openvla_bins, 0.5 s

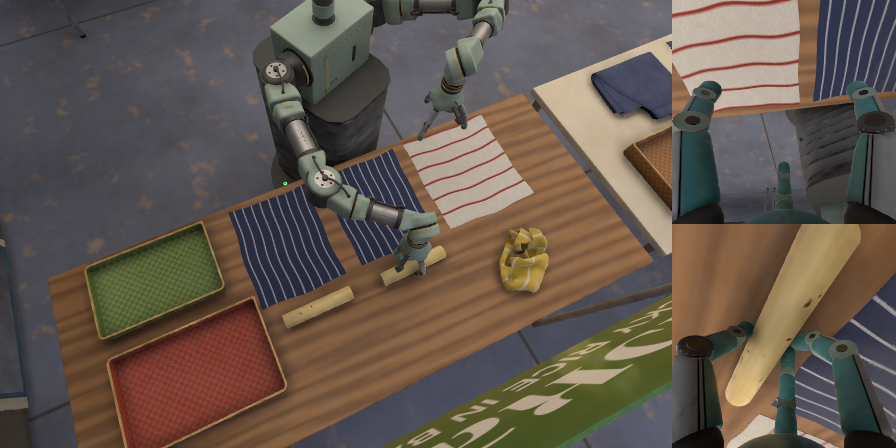R 235 113 1225, 4 46 89, -41 -80 43, 32, tips 0 -46 147, 15 9 144, -4 8 146. L 313 -319 1191, -1 37 93, -68 68 -27, 142, tips 0 82 147, 71 -41 147, -71 -41 147. Base. Camera 1203, 1 -37 -93

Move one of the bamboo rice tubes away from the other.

128 127 125 128 128 128 26 128 131 127 126 126 127 129 126 127 128 128 128 128 128 128 255 128 128 128 128 128 128 128 128 128 128 128 128
